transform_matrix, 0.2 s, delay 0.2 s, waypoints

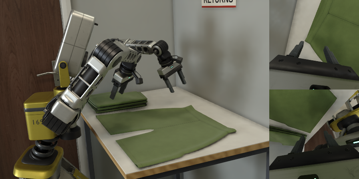R 239 125 978, -41 30 -86, -50 -86 -7, 65. L 527 249 965, 37 8 -93, -79 -50 -36, 70. Base. Camera 374 -1409 1389, -3 97 -25, 100 2 -7
right matrix: 0.766 -0.498 -0.406 0.239 -0.403 -0.864 0.300 0.125 -0.501 -0.066 -0.863 0.978; gripper: 0.065
left matrix: 0.493 -0.787 0.370 0.527 -0.860 -0.504 0.075 0.249 0.127 -0.356 -0.926 0.965; gripper: 0.070
base: 0.000 0.000 0.000

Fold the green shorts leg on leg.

right matrix: 0.762 -0.502 -0.409 0.223 -0.405 -0.862 0.304 0.161 -0.506 -0.066 -0.860 0.956; gripper: 0.055
left matrix: 0.668 -0.603 0.436 0.537 -0.693 -0.718 0.070 0.259 0.271 -0.349 -0.897 0.949; gripper: 0.061
